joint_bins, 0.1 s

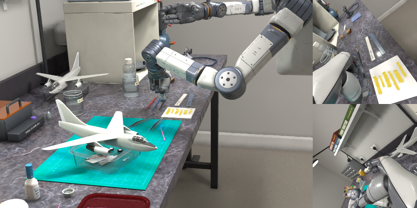R joints 57 70 -63 126 -103 2 -87, 435 -45 327, 1 100 2, 100 -1 0, 96, tips 15 -12 123, 21 106 124, 4 106 125, -13 107 122, -28 104 102. L joints 38 22 -24 82 67 -91 -58, 464 98 39, 0 -1 -100, -10 99 -1, 5, tips 17 -32 106, 18 -62 108, 6 -43 74, -10 -40 66, -21 -39 59. Torso joints 530. Camera 130 1482 505, 24 -92 -32, -97 -24 -4

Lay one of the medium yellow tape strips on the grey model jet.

128 128 128 128 128 128 128 255 128 128 128 128 128 128 128 128 128 128 128 128 128 128 128 126 128 128 130 128 129 128 14 128 128 128 128 128 128 128 128 128 128 128 128 128 128 128 128
